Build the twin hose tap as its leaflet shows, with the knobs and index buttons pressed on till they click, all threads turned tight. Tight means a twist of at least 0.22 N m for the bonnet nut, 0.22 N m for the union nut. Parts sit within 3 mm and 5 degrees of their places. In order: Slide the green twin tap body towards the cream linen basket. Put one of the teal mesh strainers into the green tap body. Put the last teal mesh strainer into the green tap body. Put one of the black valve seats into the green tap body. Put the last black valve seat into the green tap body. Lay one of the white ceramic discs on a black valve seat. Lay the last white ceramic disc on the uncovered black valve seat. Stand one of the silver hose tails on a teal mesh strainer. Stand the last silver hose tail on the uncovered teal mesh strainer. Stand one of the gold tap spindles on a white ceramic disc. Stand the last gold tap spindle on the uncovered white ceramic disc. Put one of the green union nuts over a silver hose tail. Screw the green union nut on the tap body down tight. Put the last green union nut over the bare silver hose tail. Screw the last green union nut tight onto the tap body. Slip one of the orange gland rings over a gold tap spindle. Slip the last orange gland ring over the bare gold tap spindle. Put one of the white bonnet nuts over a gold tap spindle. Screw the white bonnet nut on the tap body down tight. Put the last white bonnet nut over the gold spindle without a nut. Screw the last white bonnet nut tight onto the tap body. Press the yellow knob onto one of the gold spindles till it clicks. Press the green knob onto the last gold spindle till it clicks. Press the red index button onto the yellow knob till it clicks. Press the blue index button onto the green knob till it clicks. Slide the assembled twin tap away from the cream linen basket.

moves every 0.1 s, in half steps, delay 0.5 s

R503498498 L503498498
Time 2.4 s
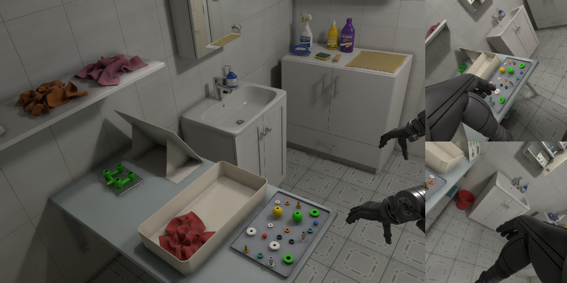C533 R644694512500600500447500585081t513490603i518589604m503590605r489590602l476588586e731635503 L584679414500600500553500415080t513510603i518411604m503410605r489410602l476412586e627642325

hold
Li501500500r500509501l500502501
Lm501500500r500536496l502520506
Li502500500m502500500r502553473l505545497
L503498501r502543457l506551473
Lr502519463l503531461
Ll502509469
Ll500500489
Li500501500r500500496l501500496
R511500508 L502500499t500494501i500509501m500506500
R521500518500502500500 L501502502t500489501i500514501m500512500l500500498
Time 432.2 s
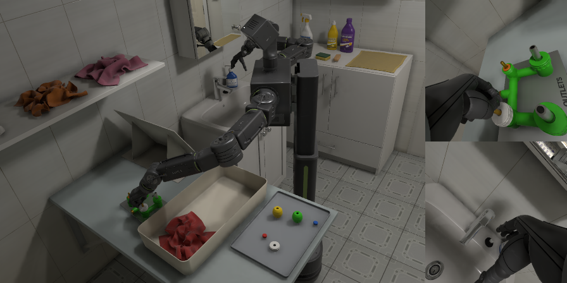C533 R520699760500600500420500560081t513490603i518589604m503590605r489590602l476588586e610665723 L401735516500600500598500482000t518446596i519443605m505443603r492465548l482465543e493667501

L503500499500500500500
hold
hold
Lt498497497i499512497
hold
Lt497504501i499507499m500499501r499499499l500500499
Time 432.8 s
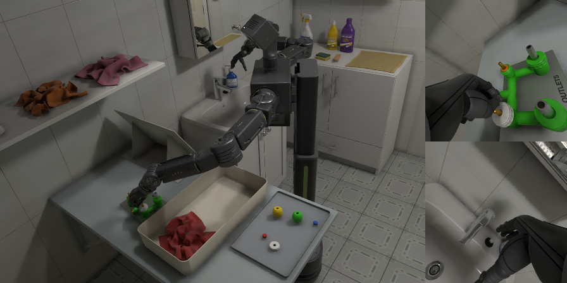C533 R520699760500600500420500560081t513490603i518589604m503590605r489590602l476588586e610665723 L401735516499600500597501477000t518446596i520443606m505444603r492464547l482464542e493667501

Lt496510503i500503500m500495501
Lt496511504m500495501r500500501l500501501
Lt496511504i500502500m500496501r500501502l501501502
Lt496510505i500500501m500497501r500501503l501501503
Lt497504503i499503500m500501500r500501503l501501503
Lt497502502i499504499m500503499
Lt497501501i499505498r500501502
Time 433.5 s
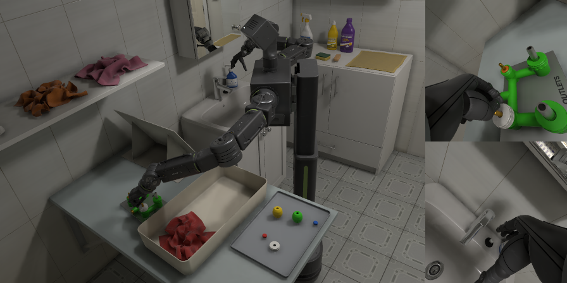C533 R520699760500600500420500560081t513490603i518589604m503590605r489590602l476588586e610665723 L400734516499600500597501477000t517449597i520444606m505443604r491463546l481464542e493667501

Lt497500500i499505498m500503499
Lt497500500
Lt497499499i499506498
Lt498498499m500502500r500500499
Lt498498498i499507498
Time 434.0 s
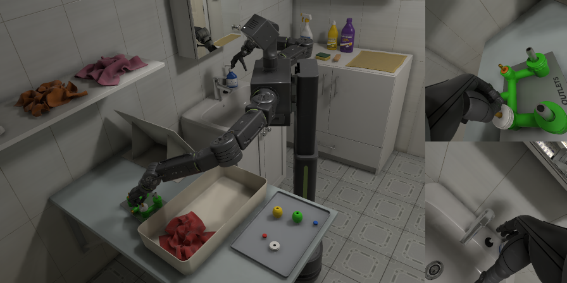C533 R520699760500600500420500560081t513490603i518589604m503590605r489590602l476588586e610665723 L401734517499600500597501477000t517452598i520446607m505441604r491465550l482466545e493667501

Lt498497498m500502499
Lt497499500i500506499m500501500
Lt497505502i500503499m500498500
Lt496508503i500501500m500496501r500500501
Ll500500501
L502504492t496506503m500499501r500500501
Lt497505502i500503499m500501500r500500501
Lt497503502
Lt497502501i499504499m500502499
Lt497501501i499504499r500500499
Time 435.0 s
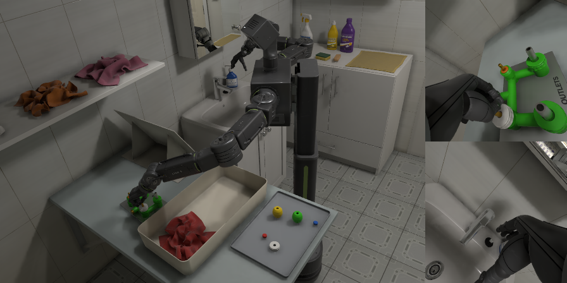C533 R520699760500600500420500560081t513490603i518589604m503590605r489590602l476588586e610665723 L401734517499600500597501477000t517451597i520446606m505442604r492465550l482466546e493667501

Lt497500501i499505499m500502500
Lt497499500l500500499
Lt497498499i499506498m500502499
Lt497498499i499507498m500502499
Lr500500499
Lt497500500i499505499m500501500
Lt496506502i499502500m500497501
Lt496508503i500501500m500496501r500500501l501500501
Lt496507503m500497501r500500502
Lt496506502i500502499m500499500
Lt497504502i499503499m500501500
Lt497503501i499503499
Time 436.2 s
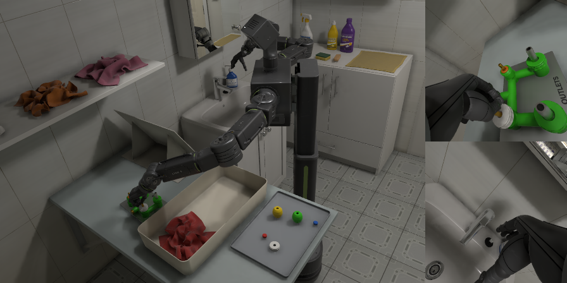C533 R520699760500600500420500560081t513490603i518589604m503590605r489590602l476588586e610665723 L401734516499600500597501477000t517451598i520446606m505444603r492466550l482466546e493667501

Lt497502501i499504499m500502499r500500499
Lt497501501m500502499
Lt497500501i499505499
Lt497499500m500502499l500500499
Lt497498499i499506498
Lt497497499i499507498m500502500r500500499
Lt498497498m500502500
Lr500499499
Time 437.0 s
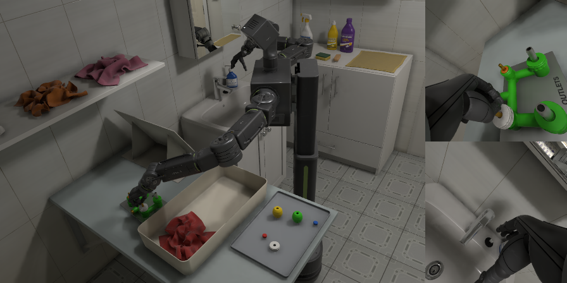C533 R520699760500600500420500560081t513490603i518589604m503590605r489590602l476588586e610665723 L400734516499600500597501477000t517451597i520446606m505443603r492466551l482466547e493667502

Lt497504501i500503499m500498500r500500498l500499498
Lt496508503i500501500m500496501r500500498
Lt496509504r500499498
Lt496506503i500502500m500498501r500499500l500500501
Lt497505502m500501500r500500502
Lt497503502i500503499l501501502
Lt497502502i499504499
Lt497501501m500502499r500500501
Li499505499
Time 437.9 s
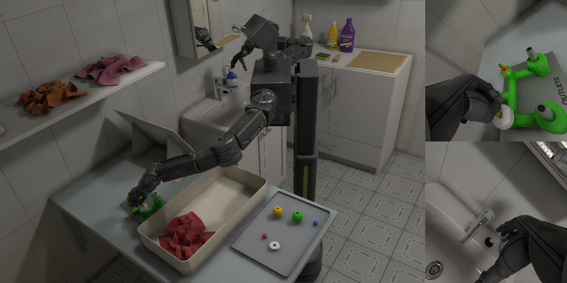C533 R520699760500600500420500560081t513490603i518589604m503590605r489590602l476588586e610665723 L400734517499600500597501477000t517452598i520446606m505441604r492465548l482466544e493667502

L502500492t497506502i499502499m501500500r500500501l500500501
L502494492t496521505i500495500m500495501r500501502
L504488493t495535506i500488501m500492502r500502503l500501502
L506484494t495537506i501487501m500492502l500501502
L507486492500488500500t494534503i500492500m500495501r500500502l500501502
L503490497503474499500t497516500
L503496499501462498500t499503500i500500499l500500501
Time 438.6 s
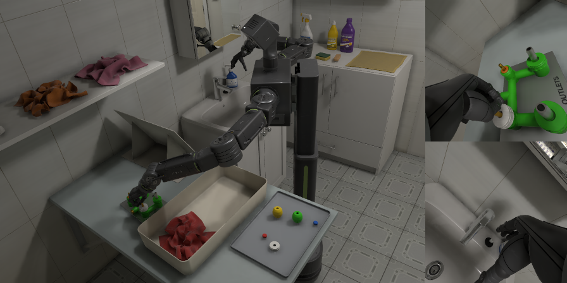C533 R520699760500600500420500560081t513490603i518589604m503590605r489590602l476588586e610665723 L400734516499600500597501477000t517452597i520446606m505443603r492465551l482466546e493667501

L502498501501456498500t500496501r500500501
L503498499500454500500t501495501i500501499
L503498499500452500500
L503498497499452502500
L503498497499452502500
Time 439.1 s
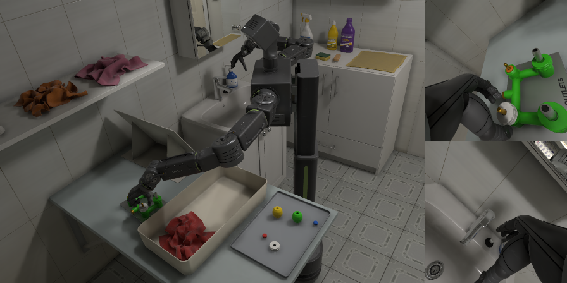C533 R520699759500600500420500560081t513490603i518589604m503590605r489590602l476588586e610665723 L401732515500600500599500485047t512493603i520433606m505434605r492466555l482468549e494666501

L503498497499452502500
L503498497500452500500
L503498497500452500500e482494511
L503498499500452500500
L503498499500454500500
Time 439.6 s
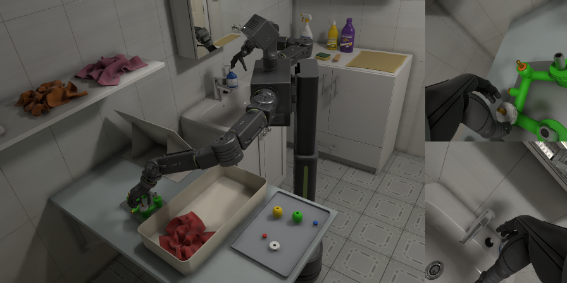C533 R520699760500600500420500560081t513490603i518589604m503590605r489590602l476588586e610665723 L401732515500600500598500519041t513488604i520434605m505434605r492467555l482468550e494666501

L503500499500454500500
L502500501500454500500
L502498501498452499500
L502498501498464499500
L503498499498478499500
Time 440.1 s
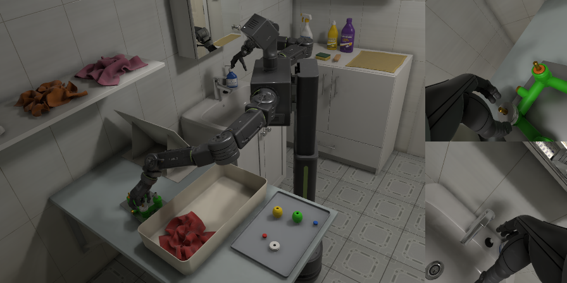C533 R520699760500600500420500560081t513490603i518589604m503590605r489590602l476588586e610665723 L401731514500600501585500552041t513488604i520434605m505434605r492467555l482468550e491665503

hold
L503498499500498500500
hold
hold
L501504504500506500500
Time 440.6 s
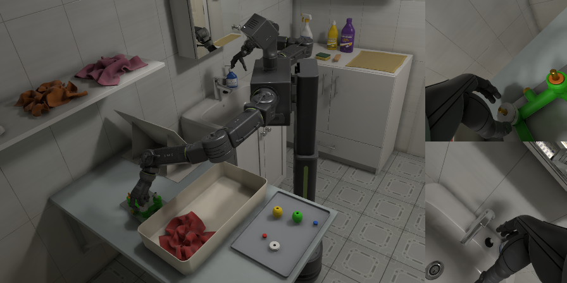C533 R520699760500600500420500560081t513490603i518589604m503590605r489590602l476588586e610665723 L401731514500600500565500576041t513488604i520434605m505434605r492467555l482468550e486665506

L500510506500510500500
L500514506500510500500e498498499
L501514503e498498499
L502512501e497500501
L502512501e495504503
L502510501e497500501
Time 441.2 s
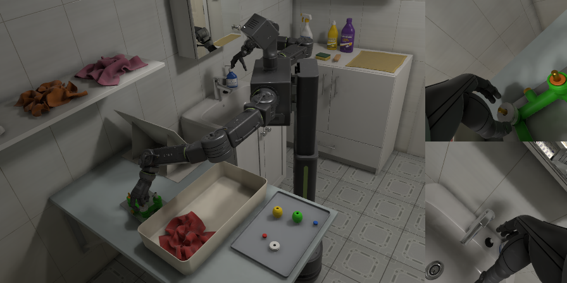C533 R520699760500600500420500560081t513490603i518589604m503590605r489590602l476588586e610665723 L401732515500600500565500576041t513488604i520434605m505434605r492467555l482468550e485665507

hold
hold
hold
L500500500
hold
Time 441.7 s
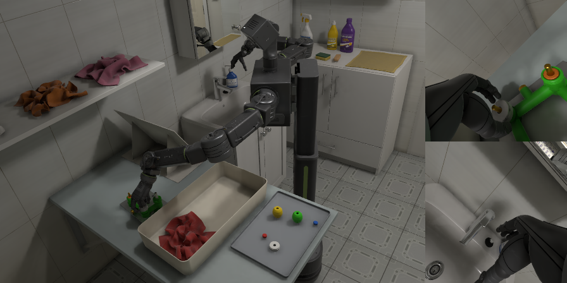C533 R520699760500600500420500560081t513490603i518589604m503590605r489590602l476588586e610665723 L401735515500600500568500574041t513488604i520434605m505434605r492467555l482468550e485666507

hold
hold
L503498499t500495500i500505500m500505500
hold
Li500505500m500505500
Lt500501500i500505500m500505500
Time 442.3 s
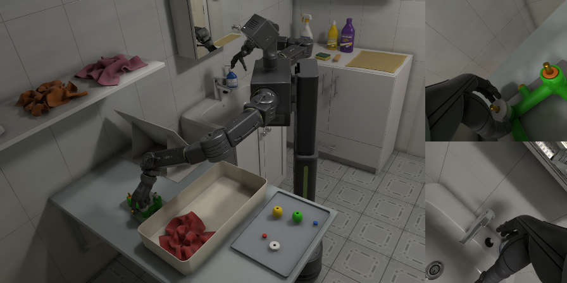C533 R520699760500600500420500560081t513490603i518589604m503590605r489590602l476588586e610665723 L401736515500600500568500574041t513488604i520434605m505434605r492467555l482468550e484665508

Lt500500499i500501500m500501500
Lt501486498i499506499m500506498r500500499
Lt502472492i498512496m500511495r500500498l501499498
Lt504465487i498517495m499516493r500500497
L503498499500506500500
L503498499499518502500t504466487i498518495m499517494r500500498l500500498
L503496499499526502500r500500498
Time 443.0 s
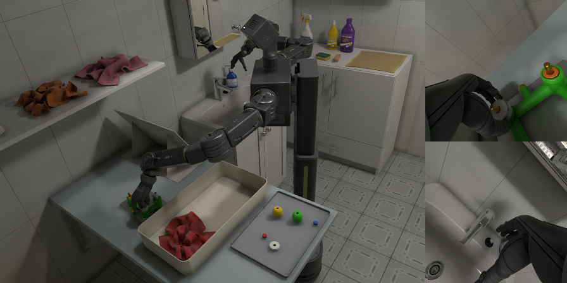C533 R520699760500600500420500560081t513490603i518589604m503590605r489590602l476588586e610665723 L401736515500600500568500574033t513485604i520440606m505439606r492467555l482468550e484665508

L503496499500532500500r500500498l500500498
L503498499500534500500
L502498501500534500500t501466486r500500498l500500498
L502498501502534501500
L500498500502534501500t498466486r499499498l500499498
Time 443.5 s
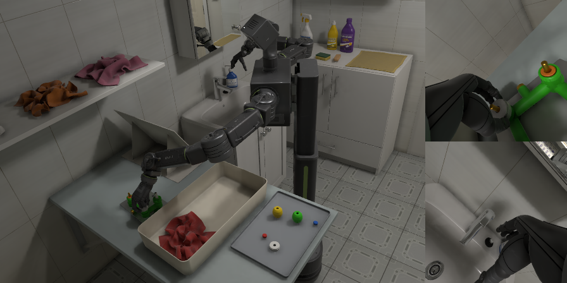C533 R520699760500600500420500560081t513490603i518589604m503590605r489590602l476588586e610665723 L401736515500600500572500570028t513482604i520441605m504441605r492467552l483467547e485666507

L500498500499536502500
L502498501499536502500t495467487i498518494m502515494
L501498503500532500500t493466486r500499499l500499499
L501498503500524500500
L502498501500500500500t491467486r500499499
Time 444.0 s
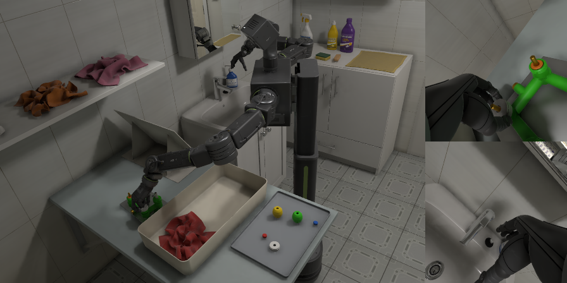C533 R520699760500600500420500560081t513490603i518589604m503590605r489590602l476588586e610665723 L401736515500600500586500551027t518481604i520441605m503442605r492467549l482467544e489666504

hold
Lt490466486r500499499
hold
Lt490466486
Lt492467487i498517495
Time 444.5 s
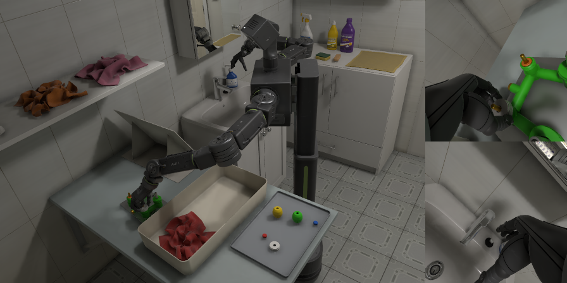C533 R520699760500600500420500560081t513490603i518589604m503590605r489590602l476588586e610665723 L401736515500600500595500532027t520482604i520441605m503442605r492465547l482465543e492666502

Lt495484496i499508498m501507498
Lt501500500i499500500m500501500
L502496501t500501500i500499500m500499500
L501494503t500501500i500499500m500498500
Lt499501500i500498500m500498500
L502494501t499502500i500497500m500497500
Lt497506500i500494500m501493500r500500503l500501501
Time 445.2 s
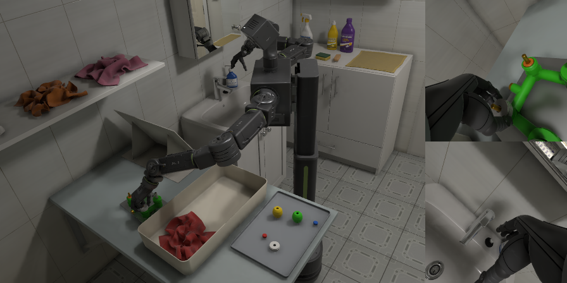C533 R520699760500600500420500560081t513490603i518589604m503590605r489590602l476588586e610665723 L401736515500600500593500536028t518482604i520440605m503442605r492464547l482465542e492666502

Lt496504500i500496500m502495500r500501503l500502504
Lt495502500i500498500r500502506l500501503
Lr500501504l501501505
L502496501t498501500i500498500m500498500r500500503
L502484501t499501500r500500502l500501503
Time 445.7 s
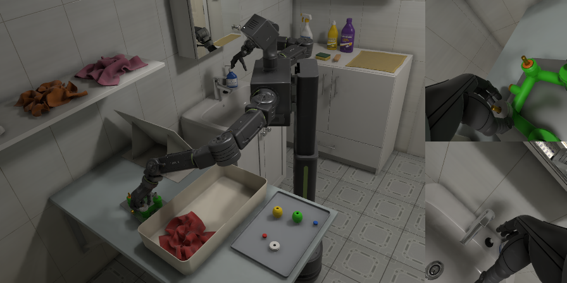C533 R520699760500600500420500560081t513490603i518589604m503590605r489590602l476588586e610665723 L401735515500600500593500536035t519485605i520437606m503438606r492464547l482465542e492666502

L503470503
L504452514r500500502l500500501
L507440530
L509430549r500500501
L509428562
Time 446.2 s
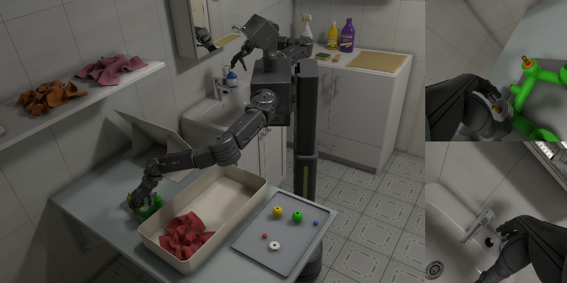C533 R520699760500600500420500560081t513490603i518589604m503590605r489590602l476588586e610665723 L401735515500600500593500536044t513489605i520433606m505433606r492466553l482467548e492666502

L511440564500498500500
L509458557
L507478538
hold
hold
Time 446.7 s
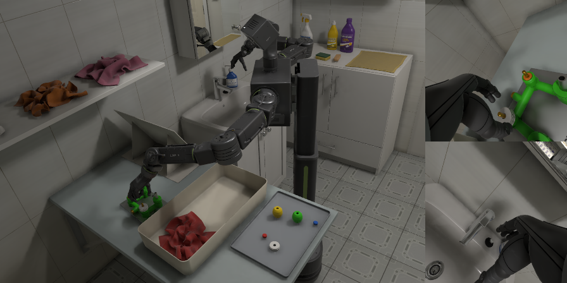C533 R520699760500600500420500560081t513490603i518589604m503590605r489590602l476588586e610665723 L402724520500600500593500536045t513490605i520432606m505432606r492466555l482467550e493664501

L504498501
hold
hold
B498500504
B494500513
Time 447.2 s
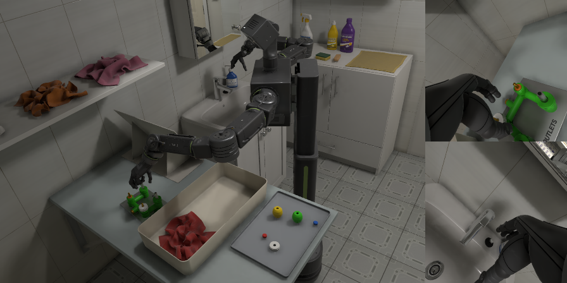C533 R520699760500600500420500560081t513490603i518589604m503590605r489590602l476588586e610665723 L403717530500600500593501536045t513490605i520432606m505432606r492466555l482467550e492662502

B488501525
B482501538
B477501550
B473501559
B469501566
B467500572
B465500576
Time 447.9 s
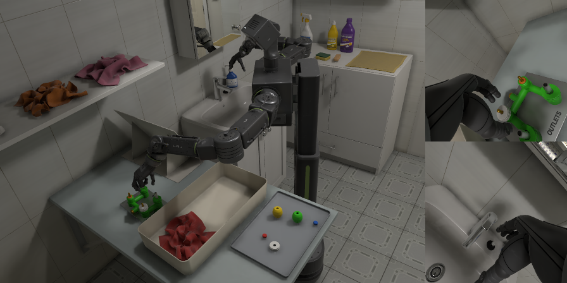C533 R517699758500600499418500557081t513490603i518589604m503590605r489590602l476588586e608665724 L409717524500600500592500540045t513490605i520432606m505432606r492466555l482467550e499662499

B464501578
L502498501 B465501576
B467500572
B469500567
B473501559
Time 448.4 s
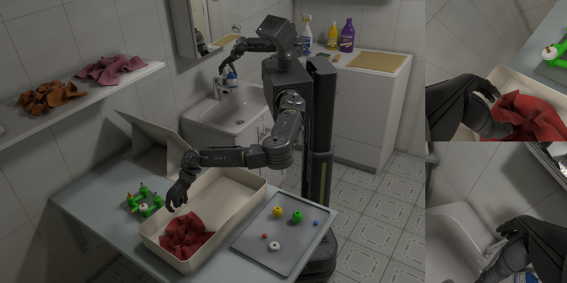C533 R501699742500600500407500537081t513490603i518589604m503590605r489590602l476588586e598665729 L448717489500600500581500559045t513490605i520432606m505432606r492466555l482467550e541662486

B477501549
B482501538
B488501526
B495500513
hold
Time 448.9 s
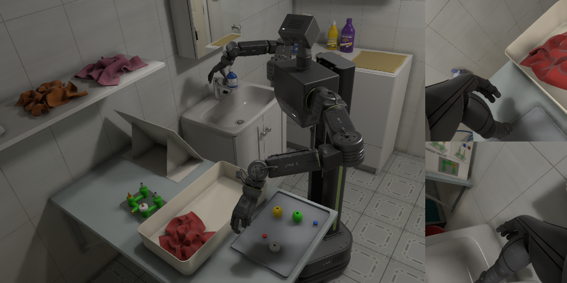C533 R487699718500600500401500511081t513490603i518589604m503590605r489590602l476588586e583665733 L505717460500600500561500579045t513490605i520432606m505432606r492466555l482467550e595662482

hold
hold
hold
hold
L500512507
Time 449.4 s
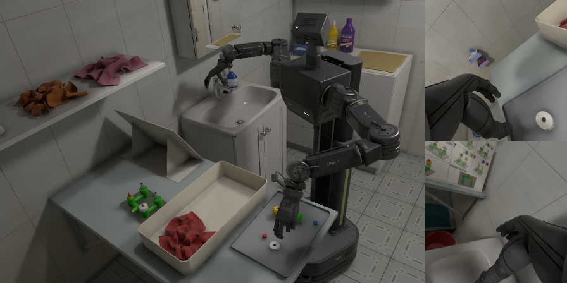C533 R483699706500600500400500498081t513490603i518589604m503590605r489590602l476588586e576665733 L533717453499600500551501586045t513490605i520432606m505432606r492466555l482467550e619662486

L493530512
L487552521
L484566526
L484572530
L486572529
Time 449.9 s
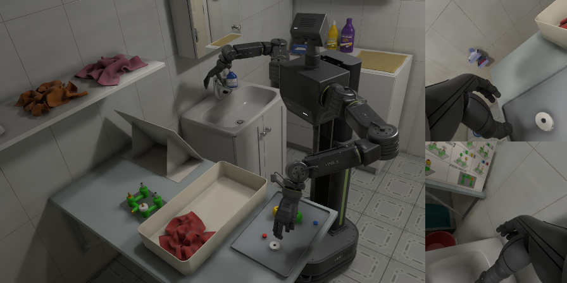C533 R483699706500600500400500498081t513490603i518589604m503590605r489590602l476588586e576665733 L532717453500600500551500586045t513490605i520432606m505432606r492466555l482467550e619662486

L488566525
L490556521
L493546514
L495534511
L499522506
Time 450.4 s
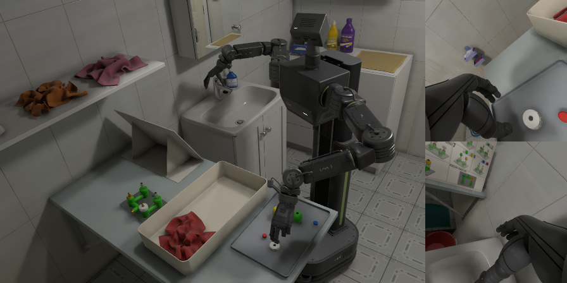C533 R482699706500600500400500498081t513490603i518589604m503590605r489590602l476588586e576665733 L530727457500600500551500586045t513490605i520432606m505432606r492466555l482467550e615665486

hold
hold
hold
hold
L501508502
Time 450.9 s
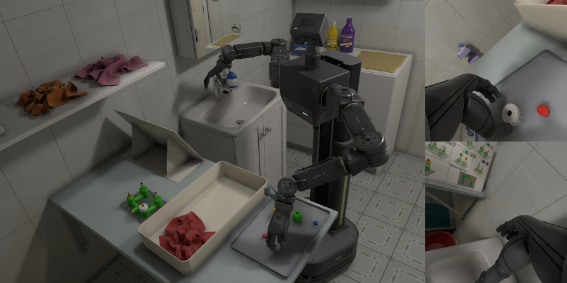C533 R482699706500600500400500498081t513490603i518589604m503590605r489590602l476588586e576665733 L527739461500600500551500586045t513490605i520432606m505432606r492466555l482467550e610669486

L499518503e486500500
L498524501502500499500
L500522500
L503518501
L503514501
hold
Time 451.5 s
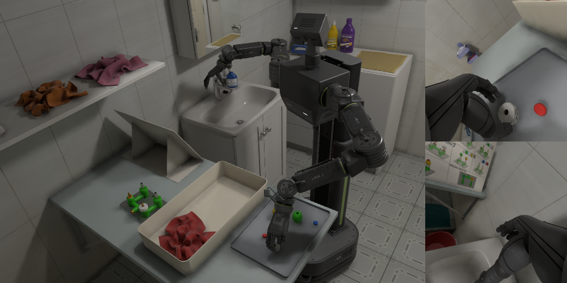C533 R483699706500600500400500498081t513490603i518589604m503590605r489590602l476588586e576665733 L527741461500600500551500586045t513490605i520432606m505432606r492466555l482467550e610669486

hold
hold
hold
Lt500495500i500505500m501506500
hold
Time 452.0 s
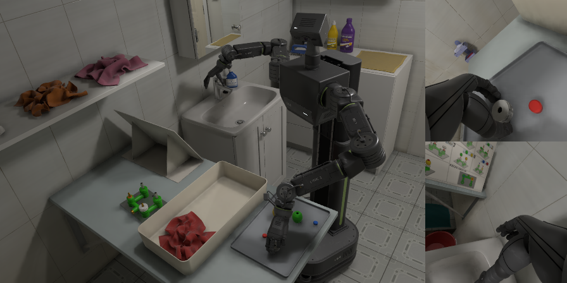C533 R482699706500600500400500498081t513490603i518589604m503590605r489590602l476588586e576665733 L527746461500600500551499586045t513490605i520432606m505432606r492466555l482467550e608670486

Lt500495500i500505500m500506500
Lt500496500i500506500m500506500
Lt500496500i500506500m500506500
Lt499501500i500506500m500501499
Lt500496499i499502499m500503498
Lt500491498i499502499m500504498r500500499l500500499
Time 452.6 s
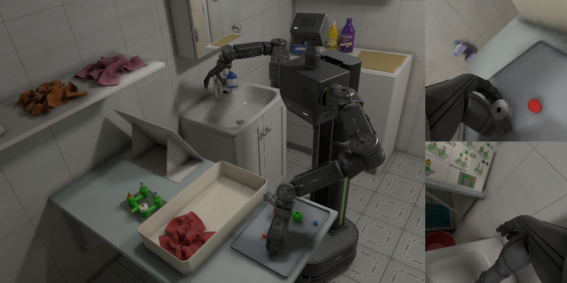C533 R483699706500600500400500498081t513490603i518589604m503590605r489590602l476588586e576665733 L527746461500600500551499586036t513486605i520436606m506437606r492466555l482467550e607670486

Lt501487498i499502499m500505499r500500497l501500498
Lt501491499m500504500
L503494501m500504499l501500498
L503484501i500504499m499505498r500500498l500500498
L504472499500498500500r500500498l500500498
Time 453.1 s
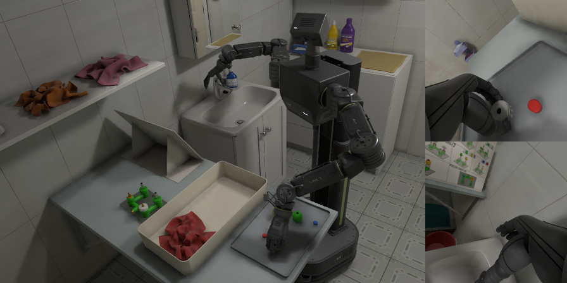C533 R483699706500600500400500498081t513490603i518589604m503590605r489590602l476588586e576665733 L527746461500600500551499586032t513486605i520441605m506440605r492466555l482467550e607670486

L505460497
L509450492500494500500m500504499r500500498l500499498
L511438488500492500500
L515426483500492500500
L517416479500490500500t500492499r500499499l500499499
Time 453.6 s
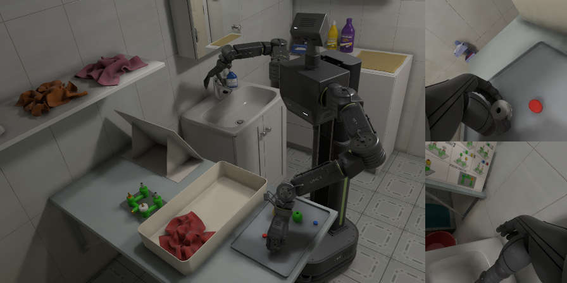C533 R482699706500600500400500498081t513490603i518589604m503590605r489590602l476588586e576665733 L527745461500600500551499586031t513484605i520441605m505440605r492466552l482467547e608670486

L521404474500488500500
L524394472500486500500
L528386467500486500500t500490498m500505499r499499499e526472502
L530382465500486500500t500489498i499504500e521470503
L528392467500486500500t501488498m500506499r500499499e517470503
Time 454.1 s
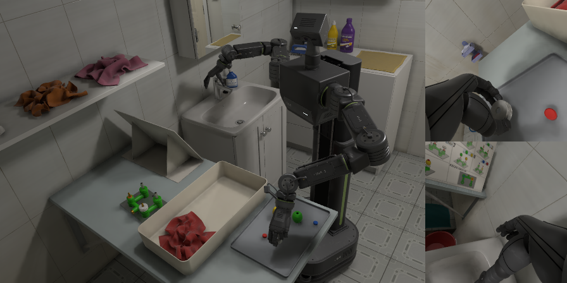C533 R483699706500600500400500498081t513490603i518589604m503590605r489590602l476588586e576665733 L529733459500600500547500588031t513484605i520441605m505440605r492466549l482466544e612667486

L526410470500488500500t501489498i499505499r500499499l500499499
L520438477
L513466487m500506498
L507486496500498500500t500493499i500503500m500504499
Ll500501500
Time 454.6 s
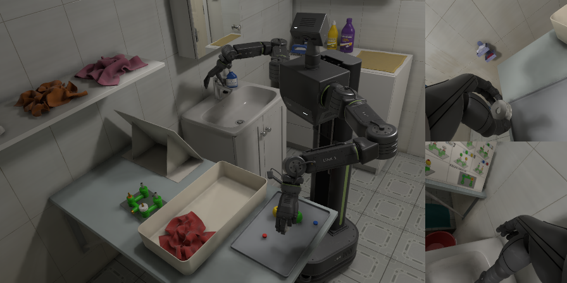C533 R483699706500600500400500498081t513490603i518589604m503590605r489590602l476588586e576665733 L534710452500600500538500592031t513484604i520440605m505440606r491464548l482465544e618661486

Ll500501501
Li499504499r500501501
hold
B502500495
B505500485
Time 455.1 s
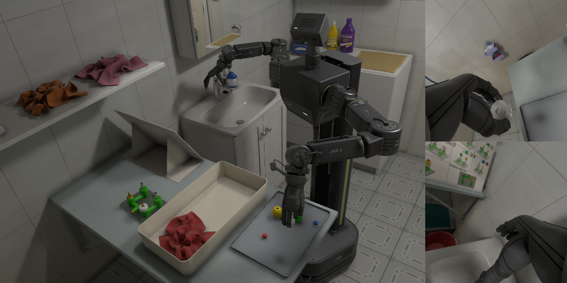C533 R483699706500600500400500498081t513490603i518589604m503590605r489590602l476588586e576665733 L536700448500600501534500594031t513484604i520440606m505440606r492464547l482464543e619658486

L500500500 B509500473
B513500463
B517499454
B520499445
B522499437
